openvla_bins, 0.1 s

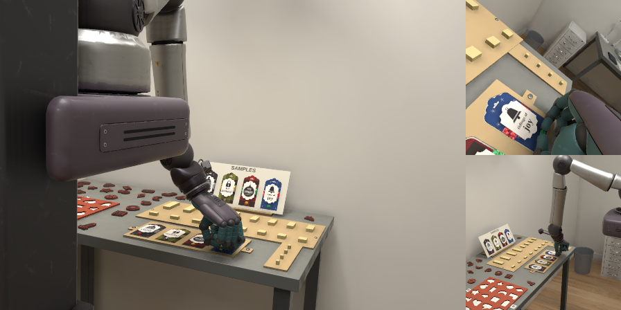R -24 214 932, -5 99 14, 93 10 -35, 0, tips 18 35 105, 19 56 108, 6 44 67, -10 42 60, -22 40 54. Base. Camera 348, 6 -99 -15

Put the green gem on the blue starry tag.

128 129 128 128 128 128 0 128 128 128 128 128 128 128 128 128 128 128 128 128 128 128 128 128 128
